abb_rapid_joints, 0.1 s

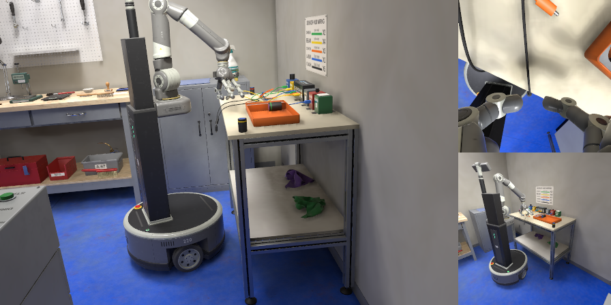R joints 57 -6 37 139 -24 56 49, 339 -146 920, -8 -16 -98, 21 -97 14, 28, tips 0 -30 157, 30 124 157, 0 22 160, -30 122 159. Torso joints 661. Base. Camera -406 -2128 1274, 33 89 -30, 93 -37 -8
MoveAbsJ [57.0,-6.2,36.7,138.6,-23.6,55.7,48.8], vmax, fine, tool0;
g_MoveTo 28.5;
Set_thumb [0.0,-29.7,157.2];
Set_index [30.3,124.4,156.7];
Set_middle [0.0,22.1,160.1];
Set_ring [-30.3,122.2,159.3];
Set_torso [660.7];
Set_base [0.0,0.0,0.0];

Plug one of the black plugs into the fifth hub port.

MoveAbsJ [56.8,-5.0,36.9,139.4,-23.5,53.8,50.1], vmax, fine, tool0;
g_MoveTo 23.9;
Set_thumb [0.0,-26.2,157.9];
Set_index [30.3,124.5,156.6];
Set_middle [0.0,20.1,159.1];
Set_ring [-30.3,125.0,156.6];
Set_base [-0.1,0.0,0.0];
